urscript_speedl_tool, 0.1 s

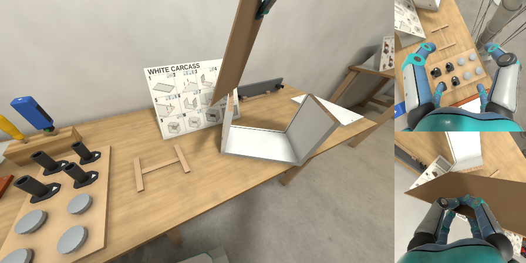R 131 -2 386, -7 97 24, -95 1 -31, 0, tips 0 -4 122, 6 0 122, 0 10 121, -9 0 120. L -411 68 143, 64 77 2, 56 -45 -69, 110, tips 0 61 123, 62 0 123, 0 -62 123, -62 0 123. Base. Head -15 42. Camera 427, 0 67 74, 100 0 0

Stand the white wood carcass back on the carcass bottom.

speedl(in_tool([-0.049, -0.205, -0.008, 0.39, 0.30, 1.33]), a=5) # right
rq_move(255) # right
set_thumb([0.000, 0.000, 0.000]) # right
set_index([0.001, 0.000, -0.010]) # right
set_middle([0.000, 0.000, 0.000]) # right
set_ring([-0.009, 0.000, 0.011]) # right
speedl(in_tool([0.000, 0.000, 0.000, 0.00, 0.00, 0.00]), a=5) # left
rq_move(33) # left
set_thumb([0.000, 0.000, 0.000]) # left
set_index([0.000, 0.000, 0.000]) # left
set_middle([0.000, 0.000, 0.000]) # left
set_ring([0.000, 0.000, 0.000]) # left
set_base([0.000, 0.000, 0.00])
set_head([0.00, 0.00])
